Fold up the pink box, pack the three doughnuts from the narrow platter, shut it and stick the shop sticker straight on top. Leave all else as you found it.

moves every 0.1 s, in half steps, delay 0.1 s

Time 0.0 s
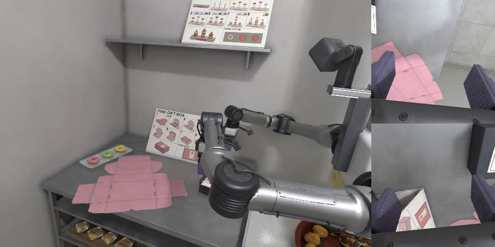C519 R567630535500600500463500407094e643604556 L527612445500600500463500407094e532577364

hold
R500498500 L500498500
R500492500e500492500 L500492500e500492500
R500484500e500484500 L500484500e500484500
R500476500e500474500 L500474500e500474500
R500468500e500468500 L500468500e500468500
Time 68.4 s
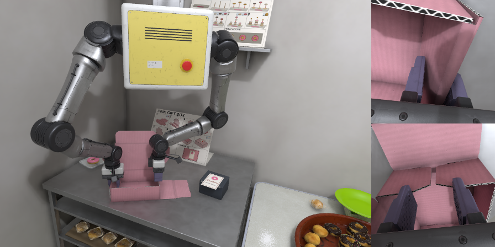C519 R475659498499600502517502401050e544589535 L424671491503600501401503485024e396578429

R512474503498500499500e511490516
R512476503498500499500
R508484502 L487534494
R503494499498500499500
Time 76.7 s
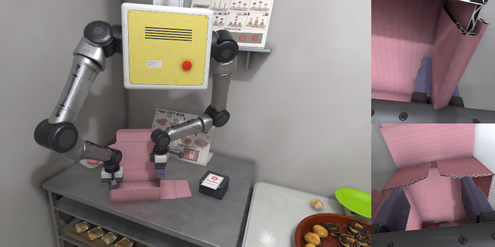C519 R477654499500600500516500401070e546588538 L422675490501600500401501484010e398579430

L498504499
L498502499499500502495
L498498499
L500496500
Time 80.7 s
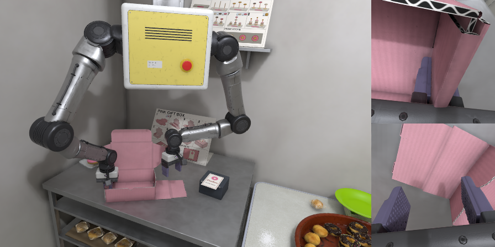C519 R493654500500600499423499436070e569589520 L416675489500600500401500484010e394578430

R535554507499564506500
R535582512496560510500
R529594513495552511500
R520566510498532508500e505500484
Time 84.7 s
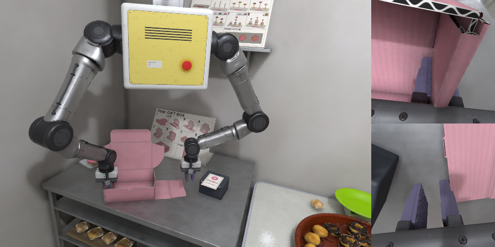C519 R514666505500600499401500484020e587582510 L416675489500600500401500484010e394578430

R500494500501500498503
R497460501
R492432498501500503516
R485452498500500504500
R474496496500500504529
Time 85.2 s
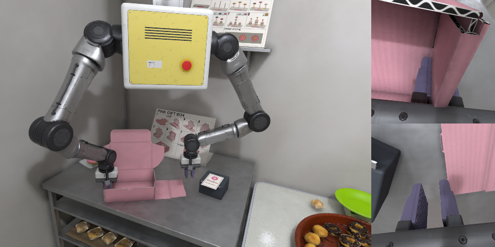C519 R514659505499600500401499484020e589581510 L416675489500600500401500484010e394578430

R469524497500500504500
R468528495499500506524e472516504
R470526496499500506500
R469530497500500504514
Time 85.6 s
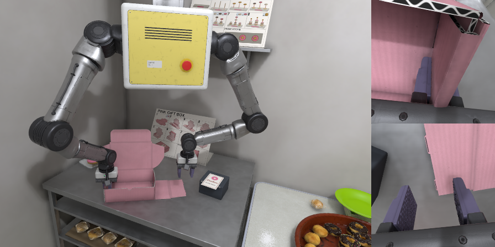C519 R508660504496600499401496484056e585583510 L416675489500600500401500484010e394578430

R474550496500500504500
R477568495
R486570496
R489558498499500502500
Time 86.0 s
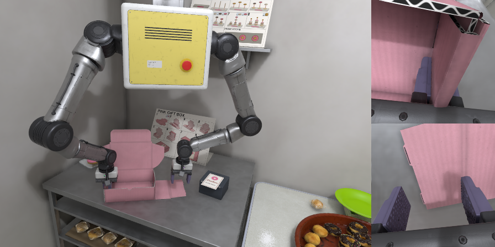C519 R502670503493600499402493484070e578587509 L416675489500600500401500484010e394578430

R494534499
R489512498
R485504498
R482502496
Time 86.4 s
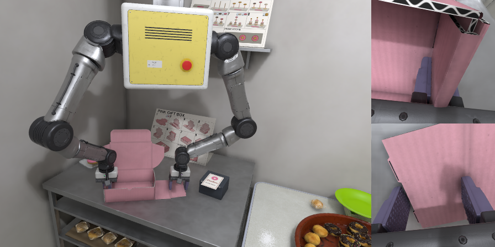C519 R500678503493600499402493484071e573589508 L416675489500600500401500484010e394578430

R480492495e493502507
R488480497
R485464498
R479456496
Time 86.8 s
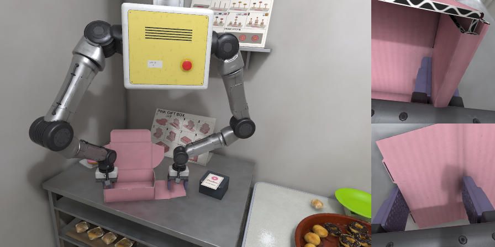C519 R499676503494600499401494484072e572590508 L416675489499600500401499484010e394578430

R473454495
R464454494
R456456492
R451462491
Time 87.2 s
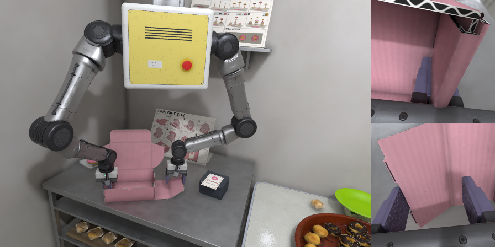C519 R496668502494600499401494484072e573589508 L416675489499600500401499484010e394578430

R449470492
R462474493501498503486e476510504
R520466503502498497500e520492510
R582460512501500491474e569472514
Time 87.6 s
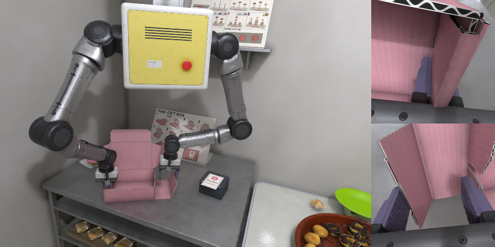C519 R487661501493600499402493484070e568591508 L416675489500600500401500484010e394578430

R610464516502500489500e589460512
R598478515501500491461e578462510
R577496512e559468508
R558516509499500497467e539476505
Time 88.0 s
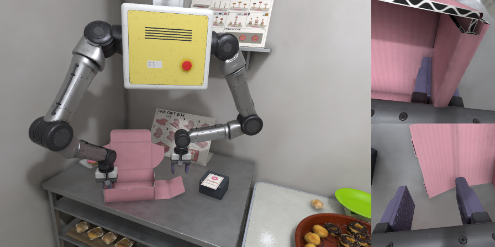C519 R504654504499600500401499483053e583585510 L416675489500600500401500484010e394578430

R539550505e516490500
R528574503e498502496
R518556502e493504496
R509522501e498502499
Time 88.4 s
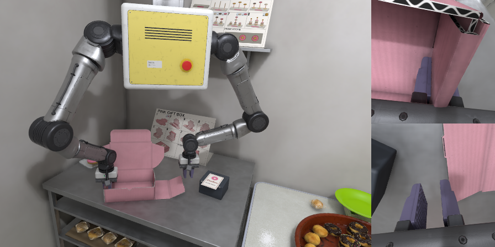C519 R513663505500600500401500483020e587583511 L416675489500600500401500484010e394578430

R503502499
hold
hold
hold
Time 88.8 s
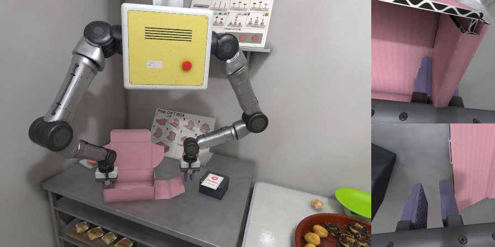C519 R514666505500600500401500483020e587583510 L416675489500600500401500484010e394578430

R503500499
hold
hold
R503500499
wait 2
R504532498500502500500
R502560497
R491552495
R479518496
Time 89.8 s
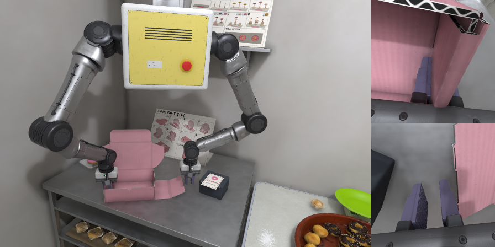C519 R514672505500600499401500484020e585584509 L416675489500600500401500484010e394578430

R470480496
R468454495e492502505
R459440494e491502506
R455440493500500500507e484506504
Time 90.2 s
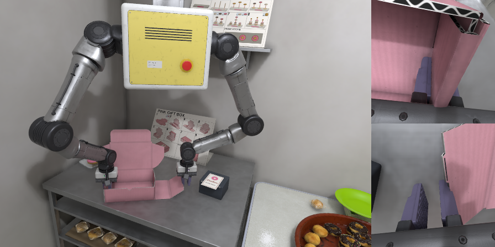C519 R509670504500600500401500484020e581586509 L416675489500600500401500484010e394578430

R451444491e477512500
R449448492500500500519
R447452491
R444458492500500500518
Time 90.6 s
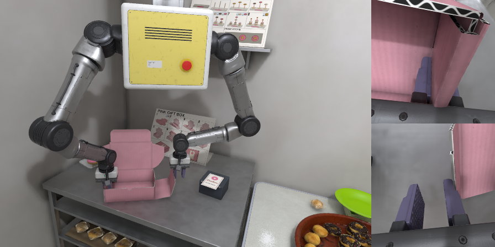C519 R499659502500600500401500484034e577588509 L416675489500600500401500484010e394578430

R450466493
R458476493502500501518
R464486494
R462494493500500500516e464512501
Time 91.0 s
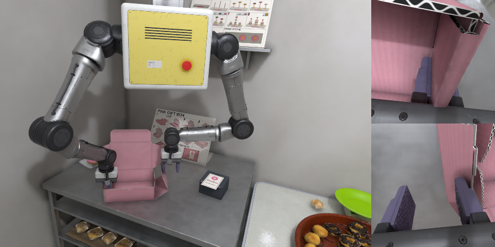C519 R489652501500600500401500484060e570591508 L416675489500600500401500484010e394578430

R464500494
R462504493
R459510494
R453516492
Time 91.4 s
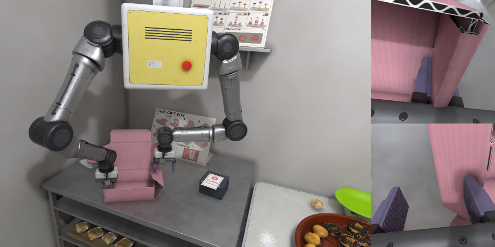C519 R481651500500600500401500484076e562593507 L416675489500600500401500484010e394578430

R447524491
R444530492
R458540493e448508497
R474544496e464504501
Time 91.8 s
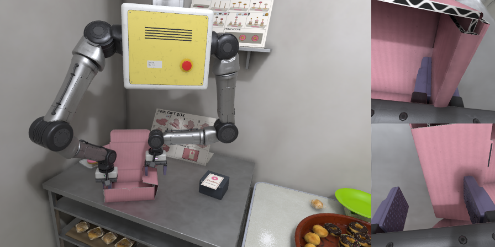C519 R471655498500600500401500484076e551596505 L416675489500600500401500484010e394578430

R492532498
R498512499
hold
R503500499500500500487
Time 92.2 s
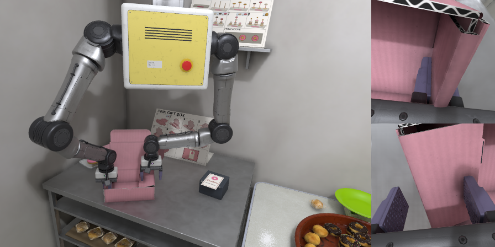C519 R467661497500600500401500484076e546596505 L416675489500600500401500484010e394578430

hold
hold
hold
hold
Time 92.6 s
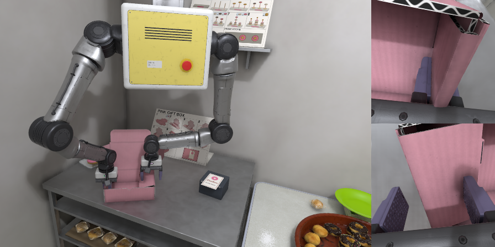C519 R467661497499600500401499484071e547596505 L416675489500600500401500484010e394578430

hold
R503502499500500500488
hold
hold
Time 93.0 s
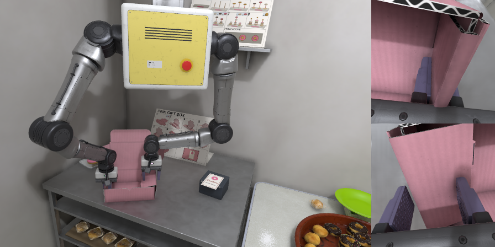C519 R467661497499600500401499484054e547596505 L416675489500600500401500484010e394578430

hold
R500502500501500498486
hold
hold
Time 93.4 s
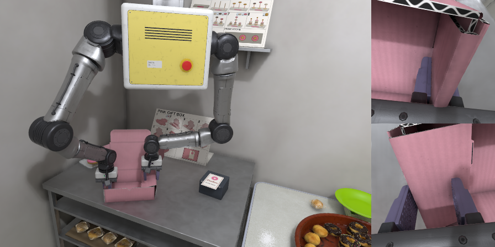C519 R467661497500600500401500484044e547596505 L416675489500600500401500484010e394578430

hold
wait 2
R502526501500500500490
R502552504500498500500
R507566504
